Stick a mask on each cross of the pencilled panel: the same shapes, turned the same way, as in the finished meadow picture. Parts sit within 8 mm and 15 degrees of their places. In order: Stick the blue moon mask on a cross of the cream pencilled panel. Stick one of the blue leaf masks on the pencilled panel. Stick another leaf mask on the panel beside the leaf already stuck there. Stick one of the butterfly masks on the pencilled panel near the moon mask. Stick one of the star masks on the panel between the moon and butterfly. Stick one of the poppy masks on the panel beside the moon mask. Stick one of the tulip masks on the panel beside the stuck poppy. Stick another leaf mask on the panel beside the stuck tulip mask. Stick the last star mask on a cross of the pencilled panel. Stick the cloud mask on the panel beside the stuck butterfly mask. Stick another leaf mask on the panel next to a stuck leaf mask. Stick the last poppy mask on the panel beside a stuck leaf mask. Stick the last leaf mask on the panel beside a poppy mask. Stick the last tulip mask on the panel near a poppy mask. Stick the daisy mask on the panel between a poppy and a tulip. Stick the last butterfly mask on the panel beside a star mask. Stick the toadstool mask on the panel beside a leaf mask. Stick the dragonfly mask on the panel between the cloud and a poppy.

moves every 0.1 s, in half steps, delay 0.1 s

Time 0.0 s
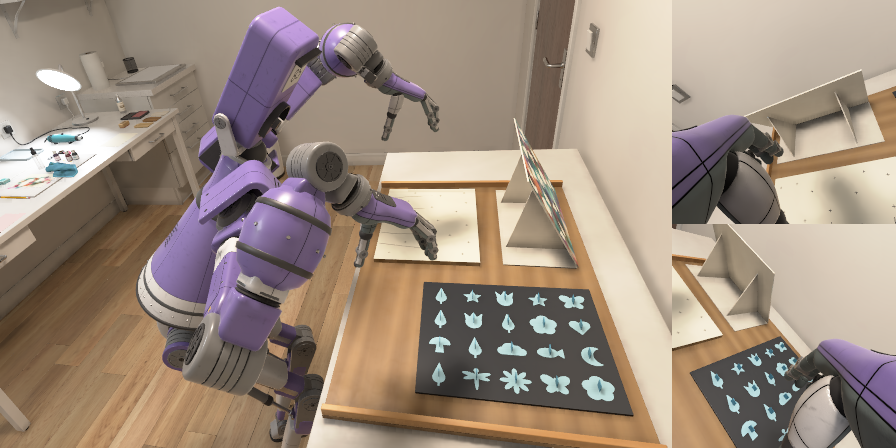C533 R510618401500600500598500520096t515488623i521606624m504606625r487607622e447618354 L531602491500600500402500481096t515512623i521394624m504394625r487393622e484574557

hold
Lm500502500
Li498500500m500519499r500511501
Li496500500m500544485r500542494
Li495500500m501554462r502563467
Lm502540457r503549448
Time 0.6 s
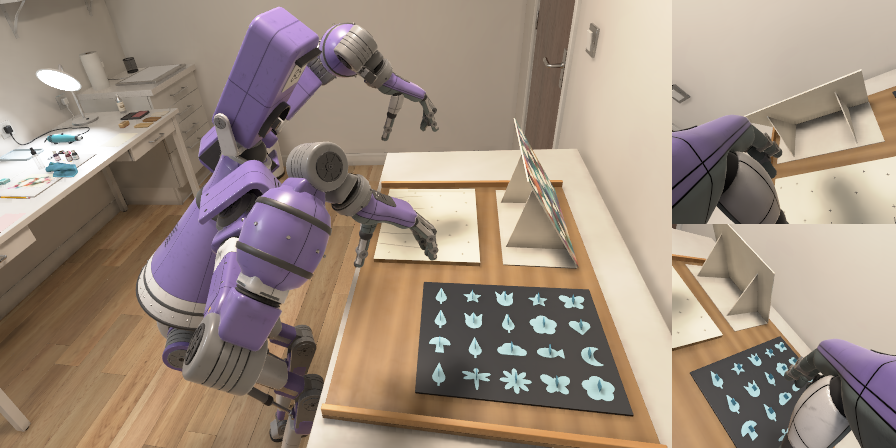C533 R510618401500600500598500520096t515488623i521606624m504606625r487607622e447618354 L531602491500600500402500481080t515512623i517394624m504440608r488439612e484574557

Li498500500m502516470r502522457
Lm501504488r501503478
Lm500501494r500500492
Lm500500496r500499496
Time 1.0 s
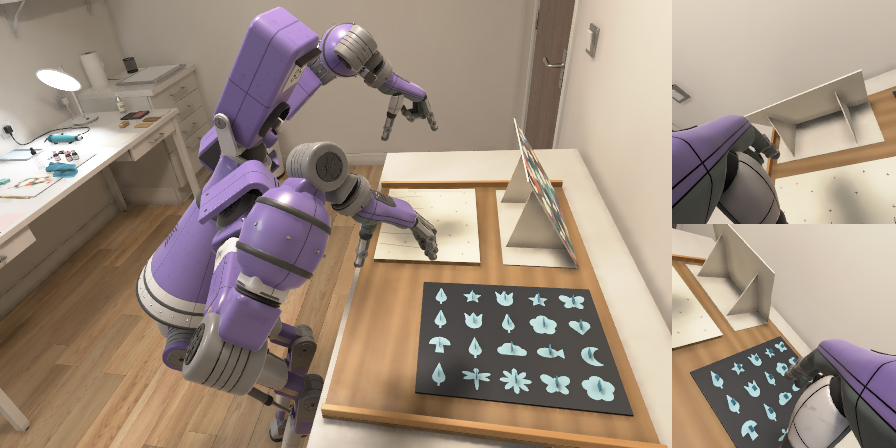C533 R510618401500600500598500520096t515488623i521606624m504606625r487607622e447618354 L531602491500600500402500481072t515512623i515395624m506456578r490460568e484574557

Lm500500497 B500500497
B500500490
B500499480
B500499468
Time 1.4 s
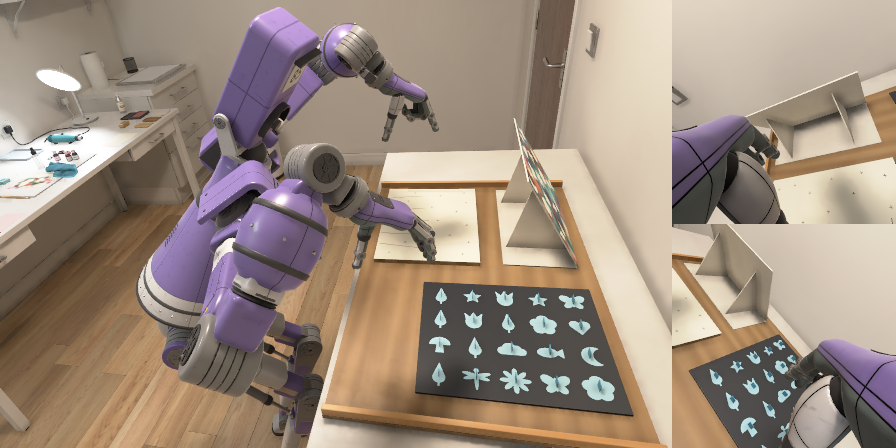C533 R508618398500600499599500517096t515488623i521606624m504606625r487607622e443618353 L531602488500600500401500484072t515512623i515394624m506456575r490460566e486574554

B500499458
B500499450
B500498443
B500498435
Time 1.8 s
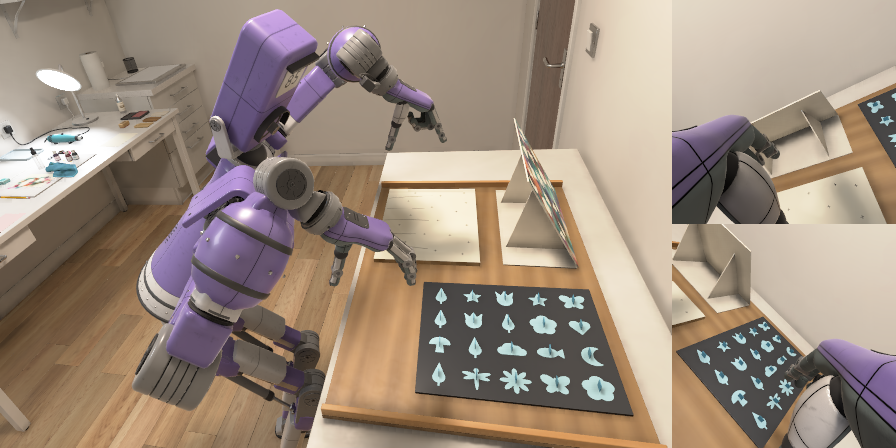C533 R498618387500600500600500505096t515488623i521606624m504606625r487607622e431618350 L532602473500600500400500496072t515512623i515394624m506456575r490460566e493574547

B499498429
B499498424
B500497421
B500497420
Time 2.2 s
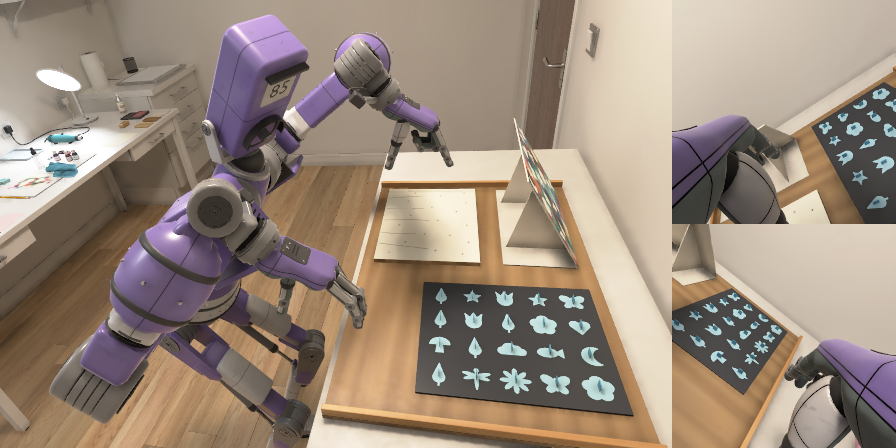C533 R473618368500600500598500480096t515488623i521606624m504606625r487607622e397618349 L528602444500600500402500520072t515512623i515394624m506456575r490460566e509574522

B500498418
B499498420
B499498423
B500498427
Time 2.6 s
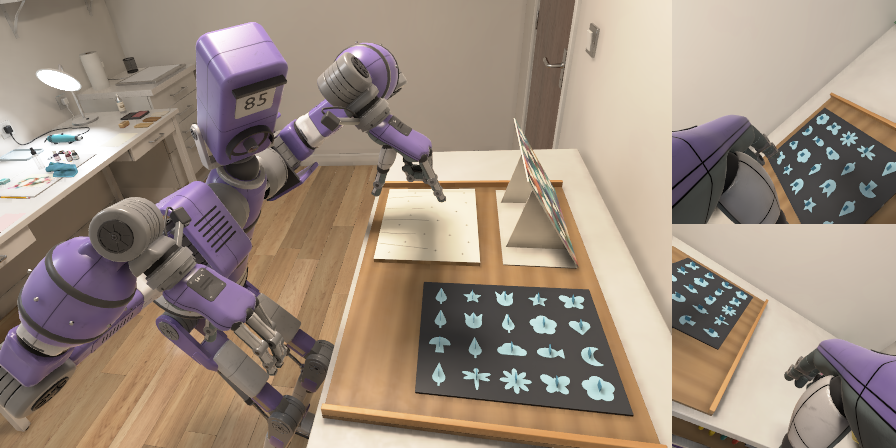C533 R449618357500600500592500460096t515488623i521606624m504606625r487607622e374618354 L518602420500600500409500541072t515512623i515394624m506456575r490460566e516574503

B500498431
B500498436
B500498445
B500499452
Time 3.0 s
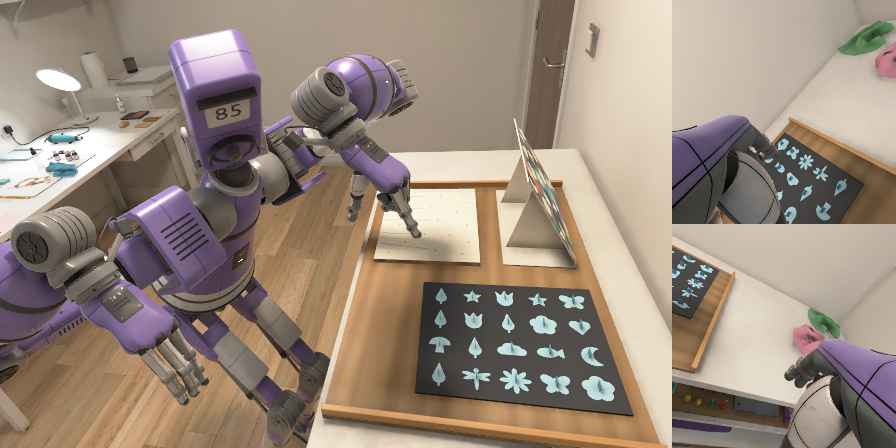C533 R425618352500600500582500442096t515488623i521606624m504606625r487607622e350618364 L505602399500600500419500558072t515512623i515394624m506456575r490460566e520574480

B500499463
B500499472
B500499481
hold
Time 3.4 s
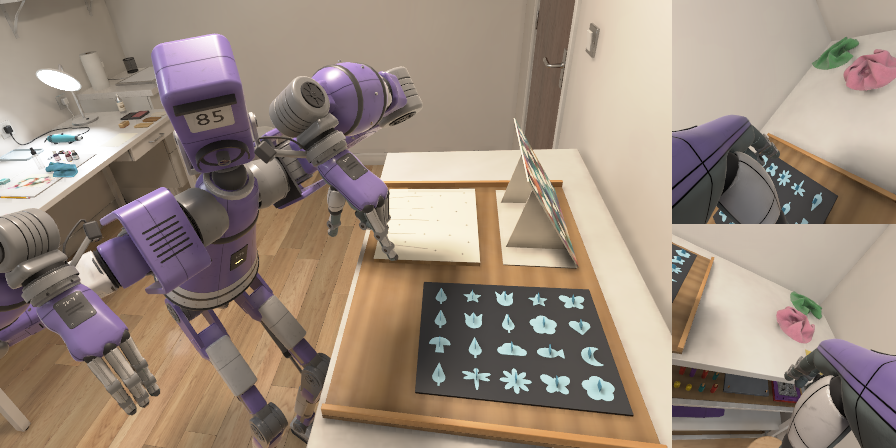C533 R411618351500600500575500434096t515488623i521606624m504606625r487607622e336618373 L496602389500600500426500567072t515512623i515394624m506456575r490460566e520574466

hold
hold
L525514501493496495500t500495501i500504501 B500500499
L553532502488490491500t500490502i500510502
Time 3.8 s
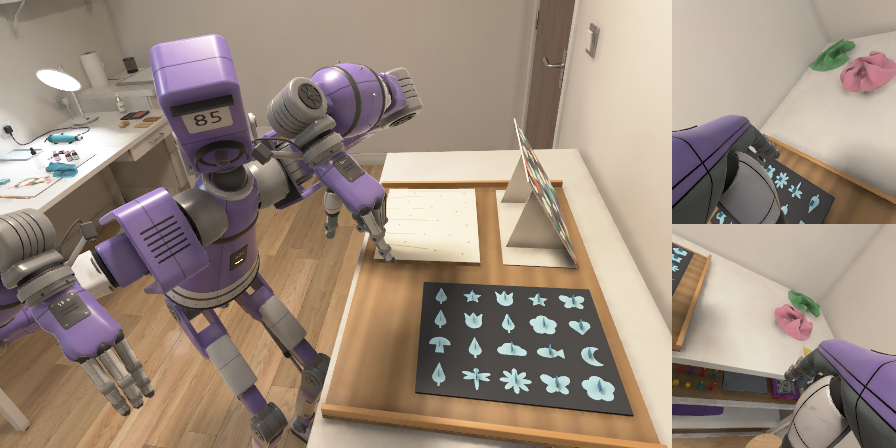C533 R411618351500600500575500434096t515488623i521606624m504606625r487607622e336618373 L497603389501600499426501567071t515512623i515395624m506456575r490460566e520574466

L582548500490484494500t500488501i500511501
L602560497494480500500t500487500i500513500
L614566495495478502500t500490500i500511500
L613566497497478503500t500489500i500512500e528544526
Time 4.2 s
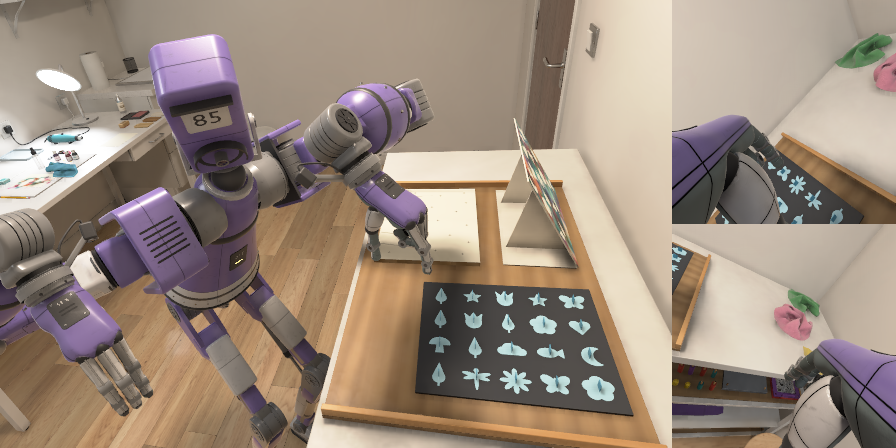C533 R411618351500600500575500433096t515488623i521606624m504606625r487607622e335618373 L518615388504600493417507555046t515495625i515412625m506456575r490460566e528584472

L610564498497478503500t500488500i500512500e523538524
L611562496495478502500t500489500i500512500
L611564496496480500500t500491500i500512500
L611564496496480500500t500491500i500512500
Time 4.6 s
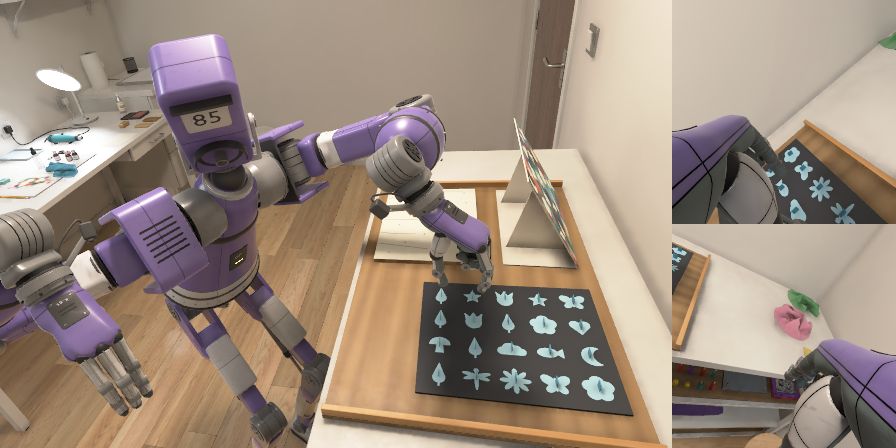C533 R411618351500600499575500433096t515488623i521606624m504606625r487607622e335618373 L539627387503600491410506543027t515483625i515425626m506456575r490460566e532591475

L613564497495478502500t500491500i500508500
L613564497495478502500t500490500i500506500e507538494
L613564497496478500500t500498499i500504499m500500499e503534482
L611562496494478500500t500495498i500509498m500500497r500500497e501532477
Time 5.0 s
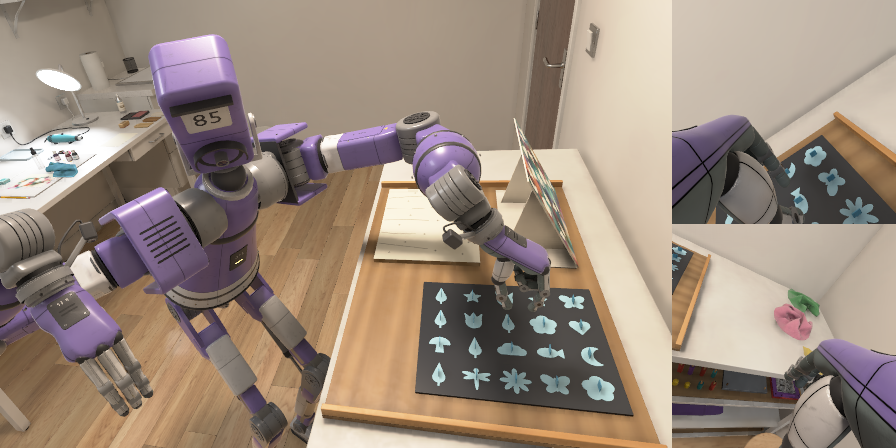C533 R411618351500600500575500433096t515488623i521606624m504606625r487607622e335618373 L564642386502599489404505528011t515472625i516436626m506457575r490460566e534600475

L611564496494478500500t500499500i499500500m500500499r500501500
L605562494496480500500t500496500i500502500r500501500
L588550494496482499500t500495499i500503499m500500498r500499498
L566538496496486499500t500501500i500499500m500500501r500499501
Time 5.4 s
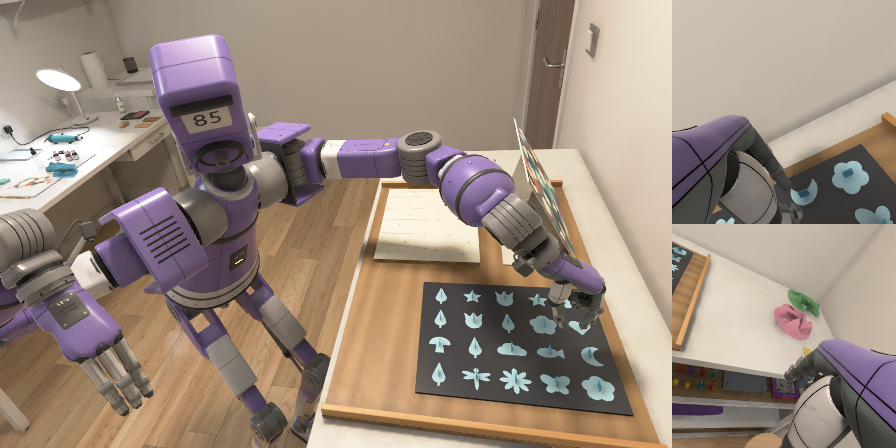C533 R411618351500600499575500433096t515488623i521606624m504606625r487607622e335618373 L587655385503599486401505513006t515470624i516440625m506457573r490460565e533608467

L536520497t500501501i500497501
L512506496i499496501
hold
hold
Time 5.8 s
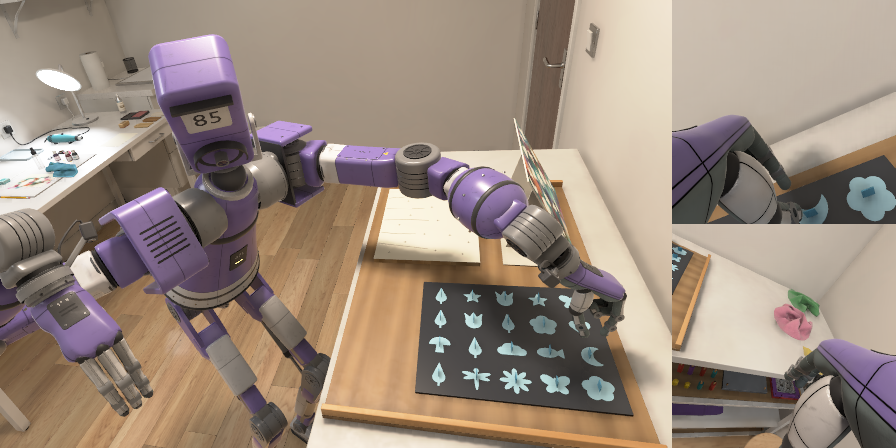C533 R411618351500600499575500433096t515488623i521606624m504606625r487607622e335618373 L594659385504599485400505508007t515470625i515438625m506457574r490459566e531612461

L498498499
hold
L499512497498498499500t500493500i501504500
L496534494
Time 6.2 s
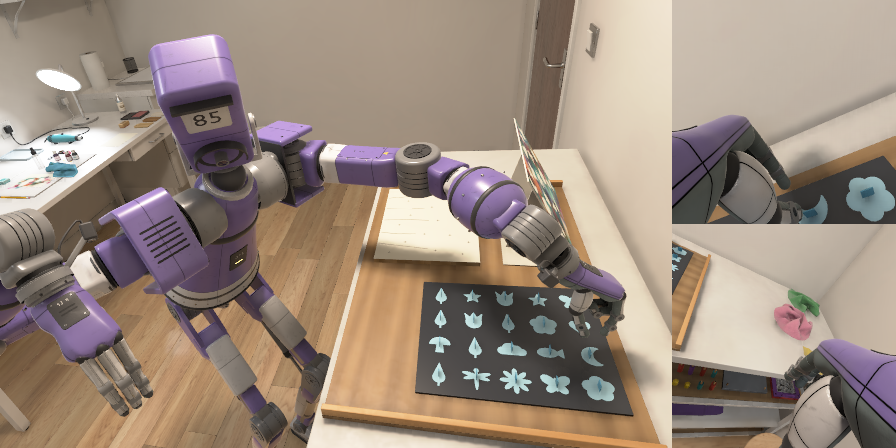C533 R411618351500600500575500433096t515488623i521606624m504606625r487607622e335618373 L593659385505599485400506508007t515469625i515438625m506456574r490459566e531612461

L495546491500498500500t500494500i501505500
L497540492t500494499i500505500
L500528496t500495500i500504500
L500516500t499495500i500505500
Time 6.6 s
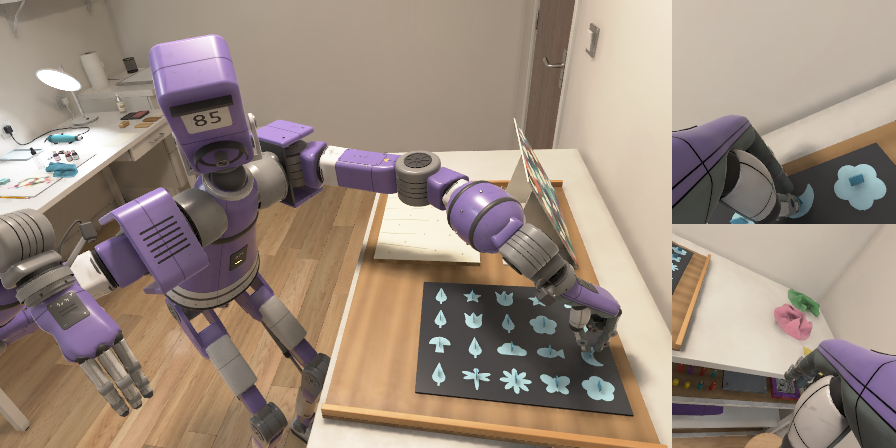C533 R411618351500600500575500433096t515488623i521606624m504606625r487607622e335618373 L593668383505599485400506507000t515461625i516445626m506457574r490459566e530617459

L500508500t500501500i501505500
Lt500495498i500503499m500500499r500500499
Lt501494498i501504498m500500497r500500497
Lt501490498i501506498
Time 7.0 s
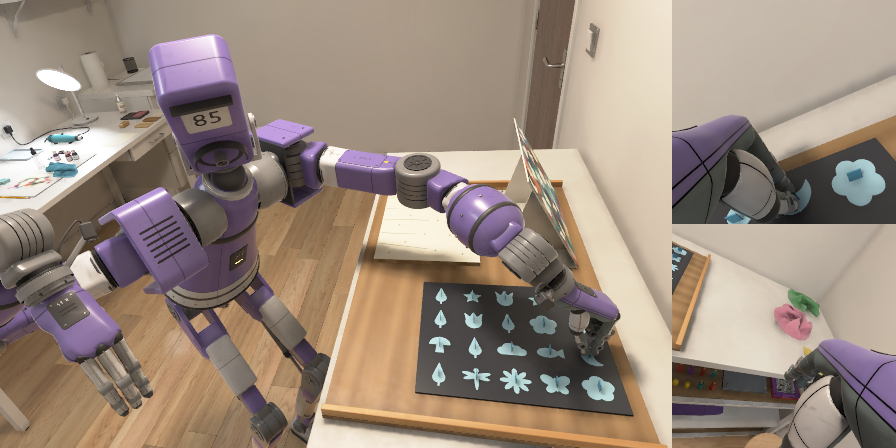C533 R411618351500600500575500433096t515488623i521606624m504606625r487607622e335618373 L593669383505599485400506507000t515460625i517448626m506456573r490459565e530618459

Lm500500497r500500497
Lm500500497r500500497
Lm500500497
Lm500500497r500499497
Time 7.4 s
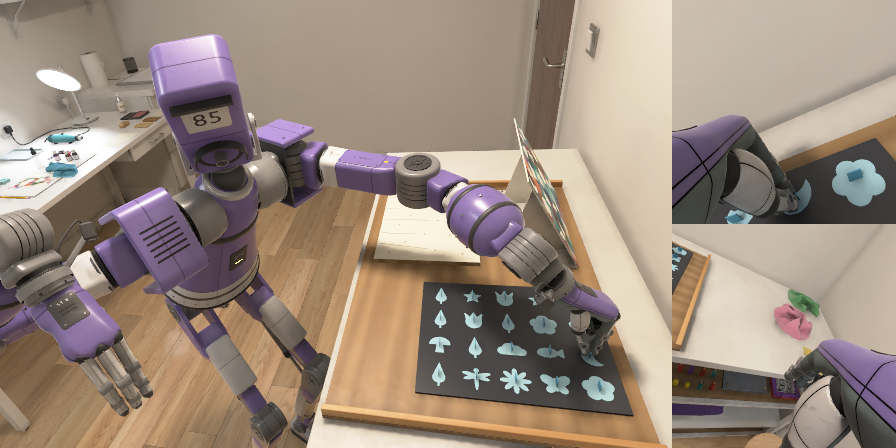C533 R411618351500600500575500433096t515488623i521606624m504606625r487607622e335618373 L593669383505599485400506507000t515460625i517448626m506456569r490459561e530617459

L500498500
L500490500
L494476509500502500500
L485460522500506500500e520472549
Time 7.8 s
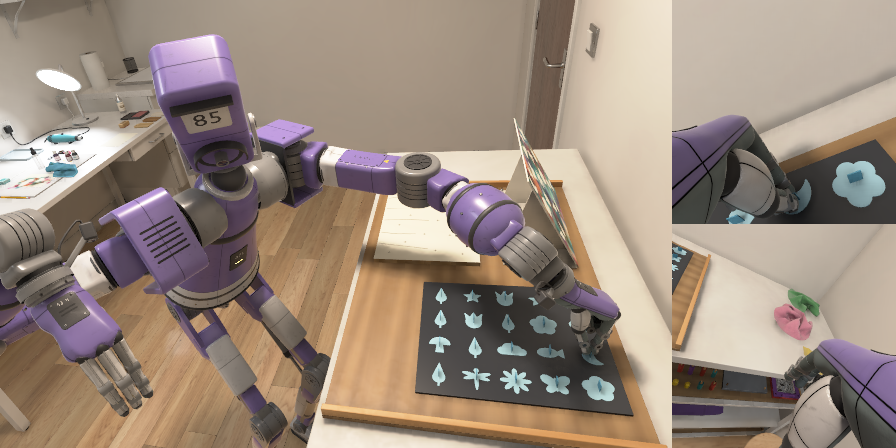C533 R411618351500600500575500433096t515488623i521606624m504606625r487607622e335618373 L592666384505599485400506507000t515460625i517448626m506456567r490458559e531616461

L472452545500512500500e530464583
L455454570500520500500t501491497m500499499e534464616
L444466592500526500500t501490497
L439484605501528503500r500500499
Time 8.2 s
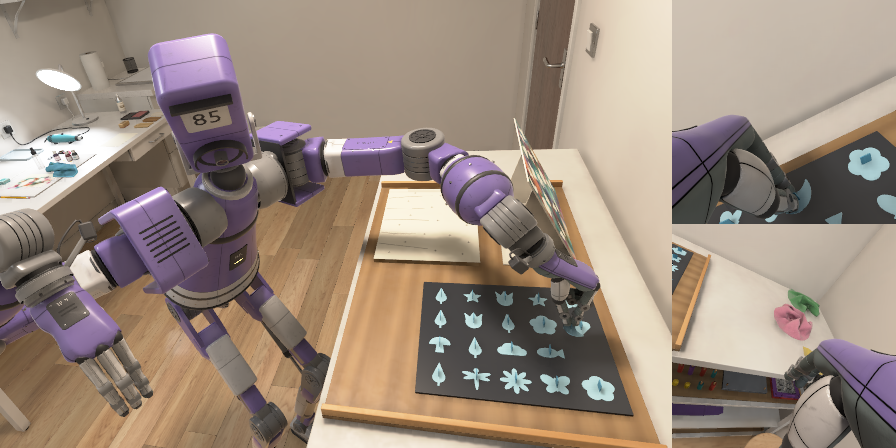C533 R411618351500600500575500433096t515488623i521606624m504606625r487607622e335617373 L584657397504599484402507520000t515460625i517448626m506456566r490458559e537609484

L440496610501530503500m500500499
L445500612501532503500
L450502616501532503500e476504639
L454502617501532503500
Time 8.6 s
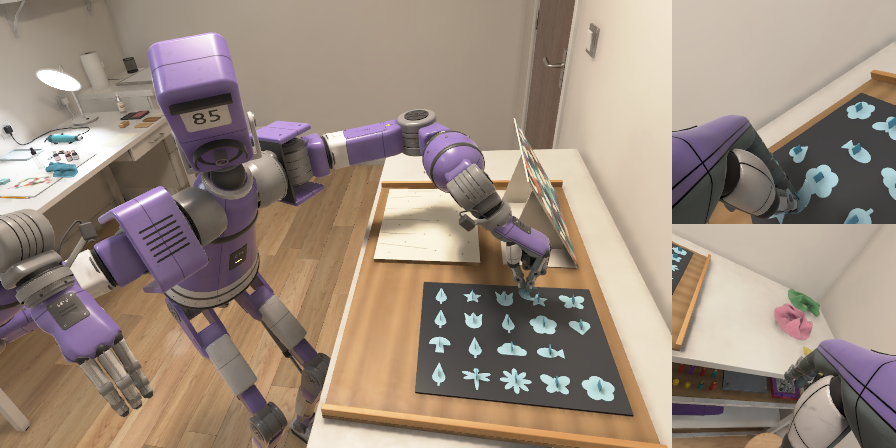C533 R411618351500600500575500433096t515488623i521606624m504606625r487607622e335617373 L572657421500599484409507541000t515460625i517448626m506456565r490458558e536611514

L460502619499532502500
L467502618499532502500
L471500622501532503500
L477500620501532503500
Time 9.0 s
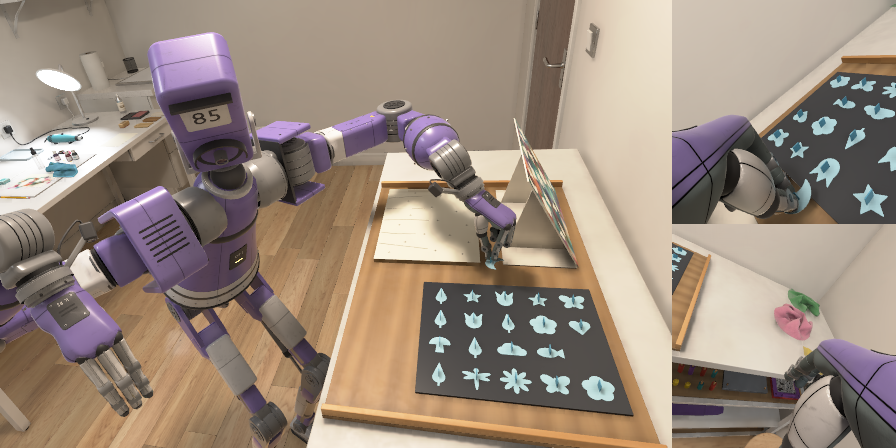C533 R411618351500600500575500433096t515488623i521606624m504606625r487607622e335617373 L564657446496599484421507561000t515459625i517448626m506456565r490458558e523613541

L483502625499534502500e417518592
L490500625499534502500e419520576
L498498626500534500500e427520560
Re500502500 L504498622500532500500e438518544
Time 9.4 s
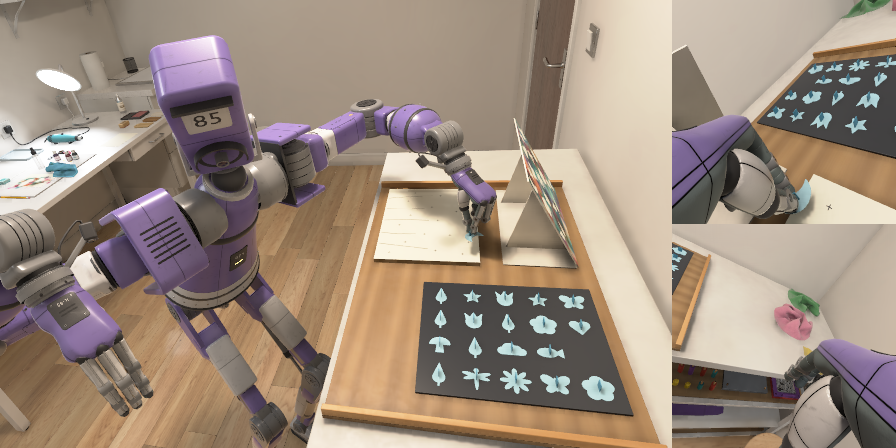C533 R411618351500600500575500433096t515488623i521606624m504606625r487607622e336618372 L562657473493599486438507578000t515459625i517448626m506456565r490458558e506617558

L509500626500532500500e450518530
L513500621500532500500e467514519
L518502619501530503500e484508509
L523502621501530503500e500504500
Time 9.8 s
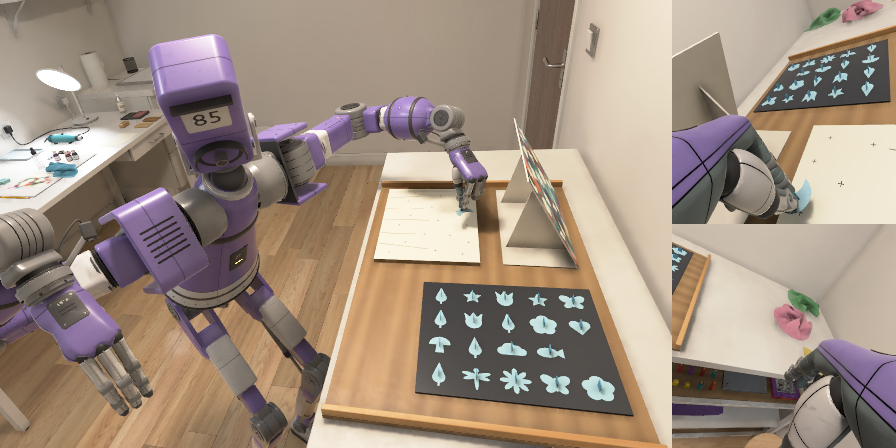C533 R411618351500600500575500433096t515488623i521606624m504606625r487607622e335618373 L564657496490599488455507589000t515459625i517448626m506456565r490458558e498620563

L530498621500530500500e516498491
L534500621501530498500e533494483
L534500606503526499500
L527500584502520501500
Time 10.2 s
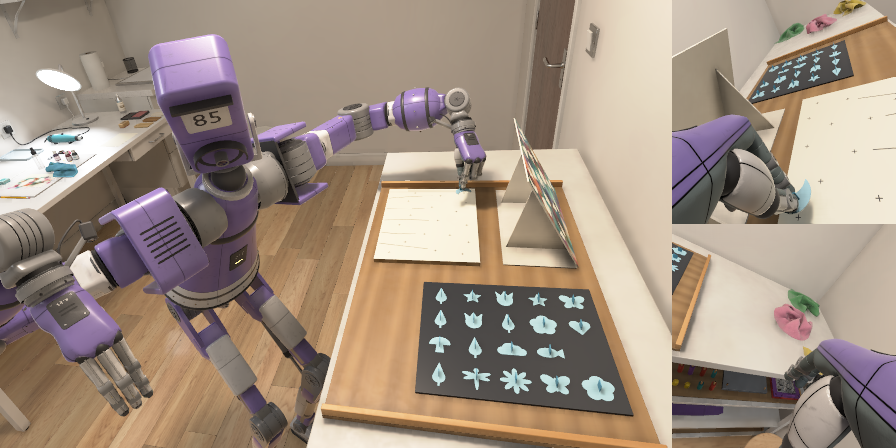C533 R411618351500600500575500433096t515488623i521606624m504606625r487607622e335618373 L571657524488599490477507597000t515459625i517448626m506456565r490458558e503620560

L520498553502514501500
L510500523
hold
hold
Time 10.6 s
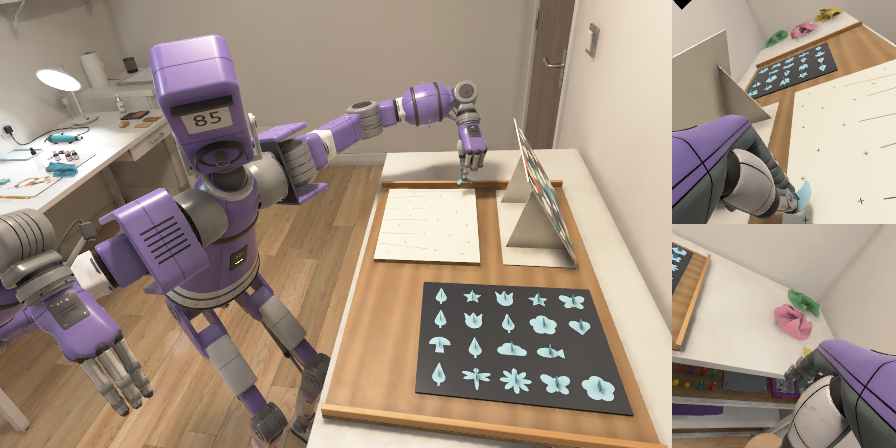C533 R411618351500600500575500433096t515488623i521606624m504606625r487607622e335618373 L573657531487599491484507598000t515459625i517448626m506456565r490458558e507618557

hold
Lt502490497
hold
L502500501
hold
